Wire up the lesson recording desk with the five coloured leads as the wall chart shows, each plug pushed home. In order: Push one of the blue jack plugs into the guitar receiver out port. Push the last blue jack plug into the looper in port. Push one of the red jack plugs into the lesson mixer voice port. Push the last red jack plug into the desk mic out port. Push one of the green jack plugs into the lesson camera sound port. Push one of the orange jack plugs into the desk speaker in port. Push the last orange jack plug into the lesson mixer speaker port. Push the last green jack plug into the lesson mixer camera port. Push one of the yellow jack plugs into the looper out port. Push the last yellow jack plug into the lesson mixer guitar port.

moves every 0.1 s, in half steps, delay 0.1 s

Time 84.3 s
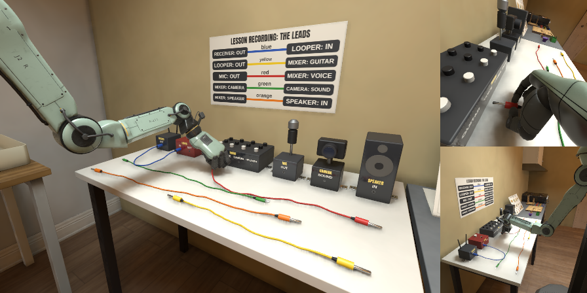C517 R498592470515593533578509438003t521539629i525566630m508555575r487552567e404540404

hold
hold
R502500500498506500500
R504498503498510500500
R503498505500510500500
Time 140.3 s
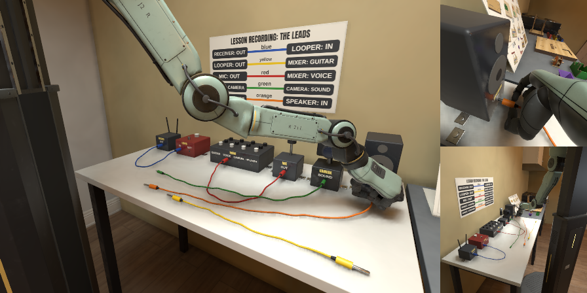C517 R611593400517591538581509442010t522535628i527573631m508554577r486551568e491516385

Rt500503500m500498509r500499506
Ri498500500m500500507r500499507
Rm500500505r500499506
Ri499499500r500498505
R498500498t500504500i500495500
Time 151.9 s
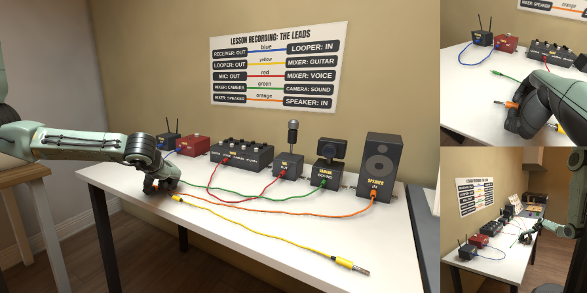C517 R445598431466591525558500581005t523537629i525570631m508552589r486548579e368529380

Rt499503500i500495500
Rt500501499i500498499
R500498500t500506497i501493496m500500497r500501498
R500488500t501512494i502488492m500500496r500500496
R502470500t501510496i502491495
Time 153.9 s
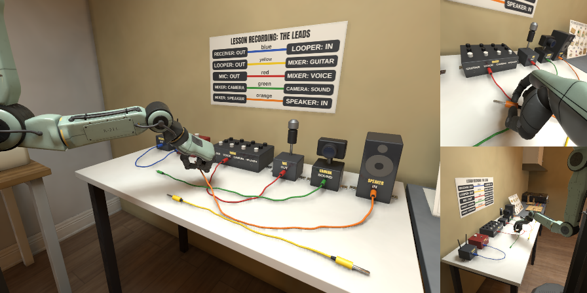C517 R485583442491592538599505510002t523540629i527566630m508554575r486552568e380530381

R554500515498534500500
R552502515498536502500
R554502515498536502500
R554504515498536502500
R554506515498534502500
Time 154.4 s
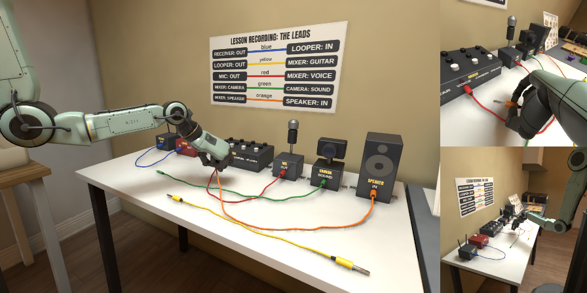C517 R500584446502592538597507476002t523540629i527566630m508554575r486552568e392529387

R554506515498534502500
R554506517498536502500
R554506517498534502500
R552508517498532502500
R546516518500528502500
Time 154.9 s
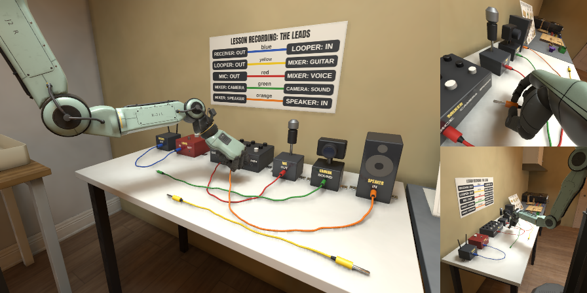C517 R516586450512593534584508446002t522540629i527566630m508554575r486552568e408525398

R537526519500522502500
R524526516498512500500t504517491i501486492
R512522512
R503512505
R500502502t502513494i502490495r500500499
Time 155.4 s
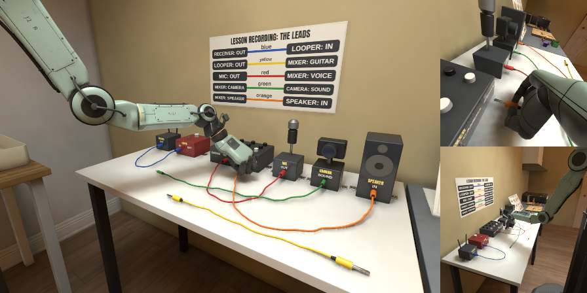C517 R522592454515593532578509438002t524540629i525566630m508554575r486552568e417521405

Rt501511495i501492496
Rt501509497i501494498
Rt501509496
hold
Rt501508496
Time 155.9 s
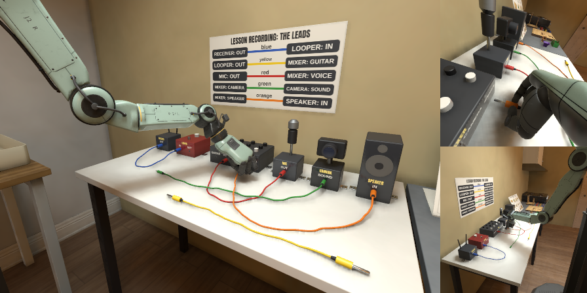C517 R522592454515593532578508438002t524540629i524567632m508554575r486552567e416521405

hold
hold
hold
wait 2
R507496505
R516494513502498500500
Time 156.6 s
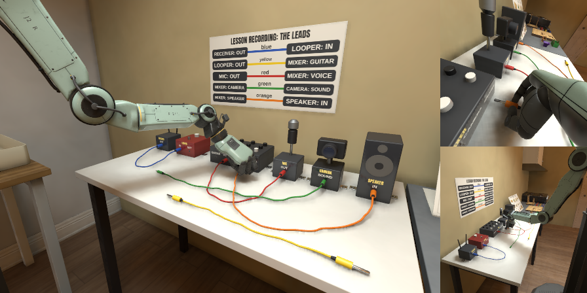C517 R522592454515593532578509438002t524540629i524567632m508554575r486552567e417521405

R516498515t500508497i501492496
R510502514502500498500
R508502514505502497500
R506502511505504495500
R505502509503504496500
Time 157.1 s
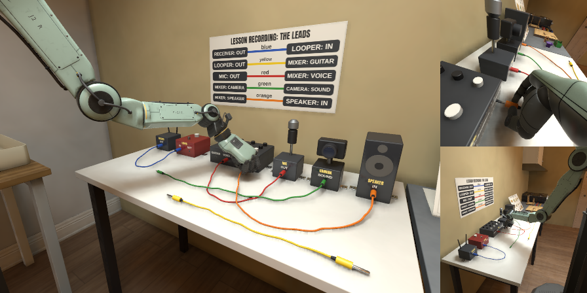C517 R526592458517592535578509438002t523540629i524567632m508554575r486552567e420519408

R505500509502506498500
R508498512500508500500t501509496i502491495
R508498514500506500500t502510496i502490494r500500501
Rt503512495i503488493
Rt503513494i502487493
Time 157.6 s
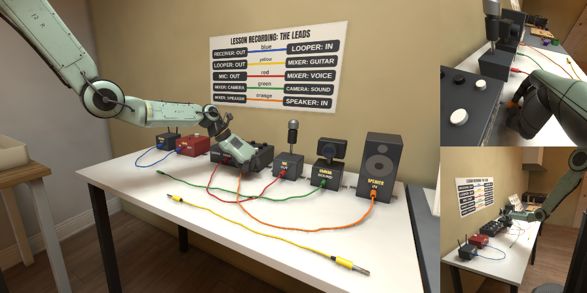C517 R527592460520592535575509434002t522540629i525567631m508554575r486552567e422517410

Rt503515493i502486492
Rt504516492i503485491
hold
hold
R502500500t502508496i502492495
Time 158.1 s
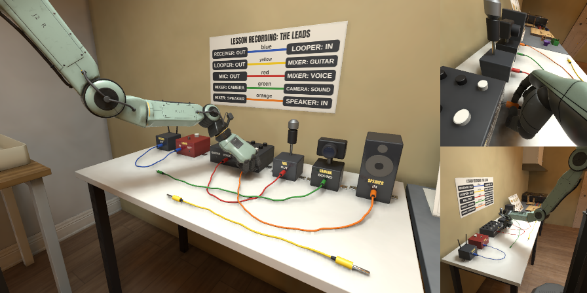C517 R527592461520592535575509434002t522540629i525566631m508554575r486552568e422517410

R500500498500502500500t501500500i501499500
Ri501500500
Rt500499500i500501500
Ri501501500
Rt500499500i500501500
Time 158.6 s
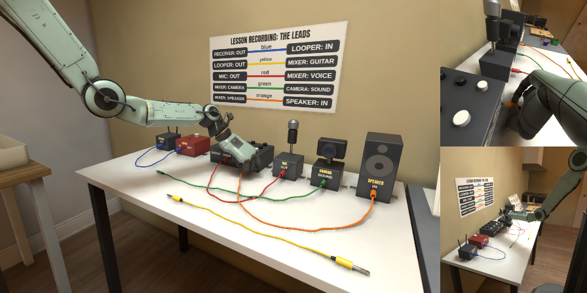C517 R527592460520592535574509434004t522538629i526568632m508554575r486552568e422517410

R493502493t501495500i501505499
R489504484
R485504481t500497500m500500501
R487502483t500502500i499503500m500499506r500498505
R492502490t500504500i498502500m500499507r500499506
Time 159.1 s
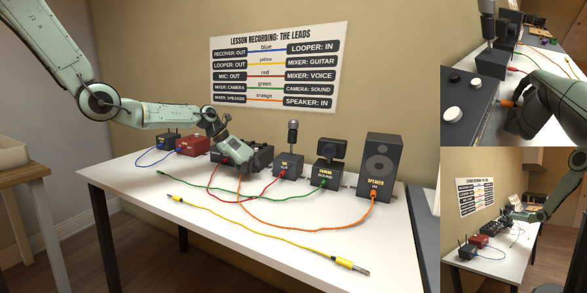C517 R524592457520592535574509434011t523534629i526573631m508554577r486551569e418520407

Ri498501500m500500507r500499506
Rt500503500m500500507r500499506
Ri499500500m500499506r500498505
R500500498t499500500i499498500m500499505r500498505
R498500498t500503500i500495500
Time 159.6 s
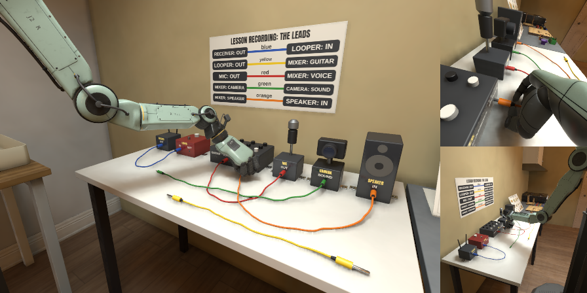C517 R524593457520592535574509434006t522538629i524574631m508553588r486549579e418520407

R498500498t500504500
Ri501495500
Rt500504500i501495500
Ri501495500
Rt500504500i501495500
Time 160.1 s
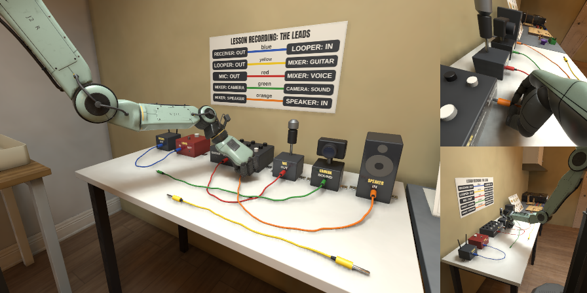C517 R524593456520592535574509434000t522543629i525567631m508552589r486548580e418520406

Rt500500499i500499499
R502500502t501508495i501492495m500500498r500500498
R505500509t502516490i503485490m500499496r500500496
R509498516t503521488i504481488
R512496522m500500496r500500496
R516494527m500500496r500500497
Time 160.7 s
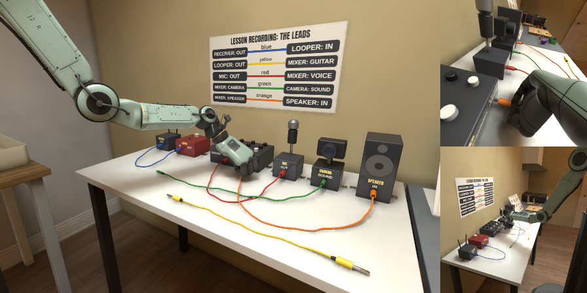C517 R525593457520592534574509433000t521546627i525564630m508552586r486548576e419519408

R519494532m500500496r500500497
R519498530m500500496r500501497
R514496523m500500496r500501497
hold
Rt504518490m500501497r500501497
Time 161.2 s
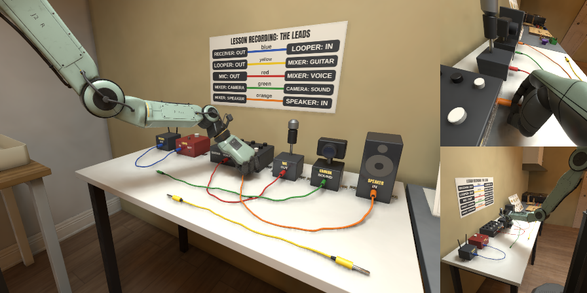C517 R526593459520592534574509433000t521546627i525564630m508552579r486549571e422517410

hold
hold
R505496509t503515492i503485491
R498496498t502503498i501498497m500499505r500499504
R496498497t501488500i498514500m499501509r500498509
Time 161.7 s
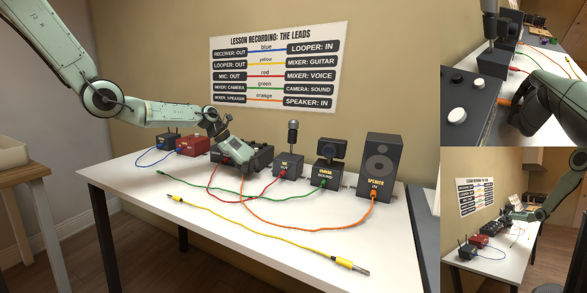C517 R526593459520591535574509433000t522546628i525564630m508553577r486550569e420519409

R496496497t501484502i498518500m499501509r500499510
R495482495t500482503i497519501m500500507
R492470490500498500500t500491501i499509501m500500503
R480460488500490500500t500497499m500499503
R465460492500482500500i500499500
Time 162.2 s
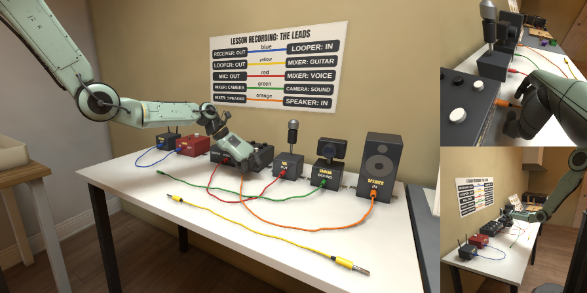C517 R524588458520591535575509435022t522528629i523585630m508553588r486549579e416521405

R448472497498474498500t500501500
R437488501498466498500
R435496503500462498500
R435498503500462498500
R435500501502464498500
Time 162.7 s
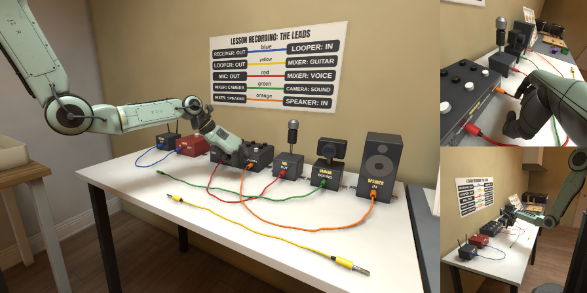C517 R508582458511592539591507459021t522529629i523584630m508552590r486549579e400528395

R437500503502464500500
R437500503500462500500
R437500503502462498500
R435502503502462498500
R435504503502462498500
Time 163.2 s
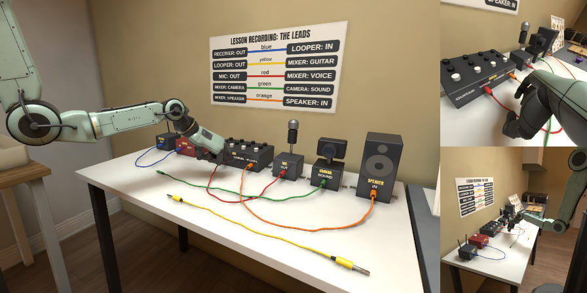C517 R490582458498591540600505494020t522529629i523584630m508552590r486549579e387530385

R437504503502464498500
R437506503502464500500
R437506503502462500500
R437508503502462500500
R434510505502464500500
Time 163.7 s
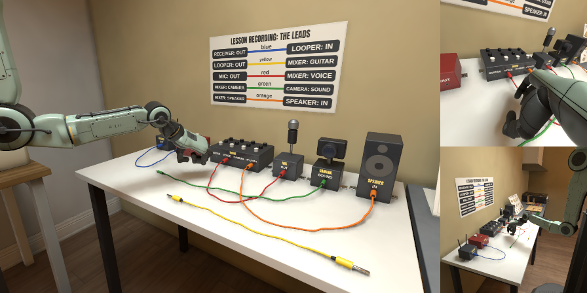C517 R471583459485591538596503529020t522529629i523584630m508552590r486549579e378530379

R434510505502464500500
R437510503502462500500
R437512503502462500500
R436512505504464501500
R436514505504464501500
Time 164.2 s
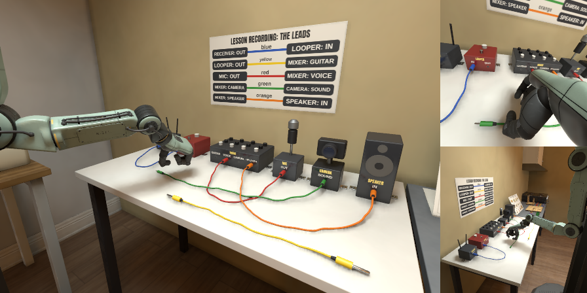C517 R453586460474591532579501561020t522529629i523584630m508552590r486549579e372529376

R442514504502466500500
R451512504502472502500
R463508502502480502500
R476506500500486502500
R488504500
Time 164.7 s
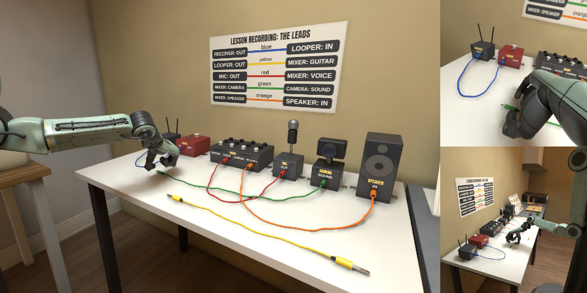C517 R439589461467591526561500579020t522529629i523584630m508552590r486549579e370529375

hold
hold
hold
hold
R507508505t500503500i500497500
R512516512500502500500t500504500i501495500
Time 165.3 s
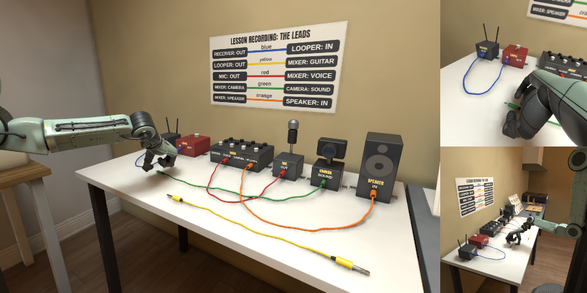C517 R438590461466591525560500580020t522529629i523583630m508552590r486549579e371529375

R514526515
R514534513500504498500t500503499i501495500
R509530508t500502500i500495501
R504522503i500495500
R502512500t500502500i501495500
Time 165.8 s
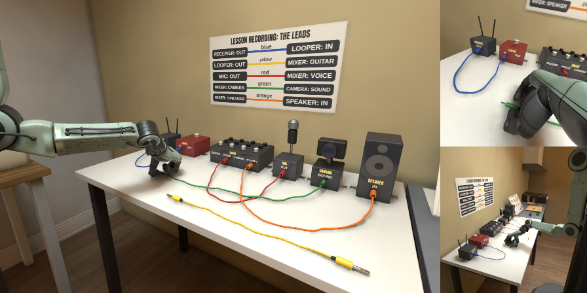C517 R441597464467591526561500579011t522534629i524576631m508552590r486549579e374530377

R500504500500500500500t500503500i501495500
Rt499504500i500495500
R500502500t499504500i500495500
Ri500495500
Rt500503500i501495500
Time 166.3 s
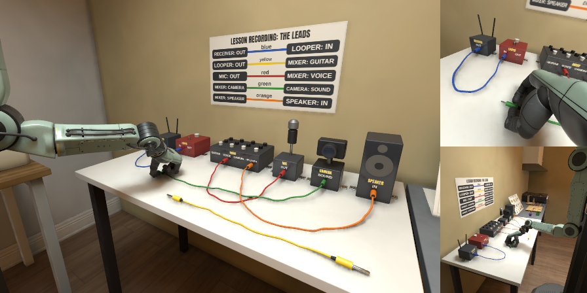C517 R441598464467591526561500579003t523539628i524568631m508552590r486549579e375530377

Rt500503500i501495500
R498500500t500504501i501496500
R500488500t500502499i500497498m500500499
R500472500t500507496i501493495m500500497r500500497
R506452499500504500500t501512493i502488492m500499496
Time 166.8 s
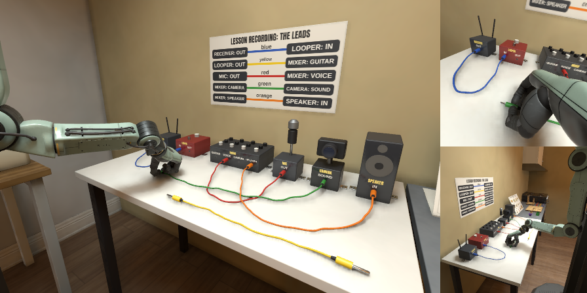C517 R441595464467591526561500579000t523541628i525565631m508552589r486549579e374530377

R516442499500512500500t501508496i502493495m500500496r500500496
R531456497498522500500t500506497i501494496m500500496r500500497
R541476495496528499500t500507496i501492495m500500496r500500497
R547486496496532497500t501509496i502491495m500500496r500501497
R549490496494534497500t501511495i502490494m500500496r500501497
